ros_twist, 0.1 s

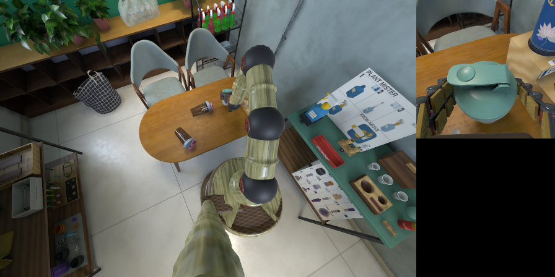R 761 -62 121, 77 -5 -63, -7 -100 0, 92. Camera 37 184 1058, 35 -4 -93, -11 -99 0

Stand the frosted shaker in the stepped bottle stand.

twist: {linear: {x: -0.003, y: -0.002, z: 0.137}, angular: {x: 0.00, y: 0.00, z: 0.00}}
gripper: {position: 0.083}
